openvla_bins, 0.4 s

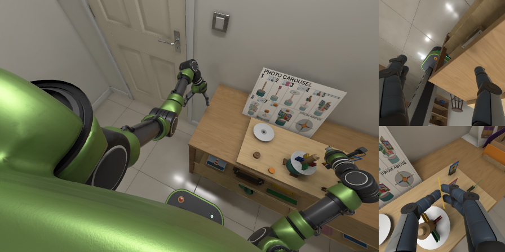R 637 129 672, 68 0 73, 50 74 -46, 0, tips 0 -9 145, 12 5 147, -12 7 146. L 42 -136 960, -12 71 70, 98 -2 18, 126, tips 0 75 145, 12 -74 147, -12 -74 147. Base. Camera 870, 0 -49 -87

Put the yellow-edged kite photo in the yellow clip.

109 108 140 125 101 76 0 128 128 128 128 128 128 128 128 128 128 128 128 128 128 128 255 128 128 128 128 128 128 128 128 128 128 128 128
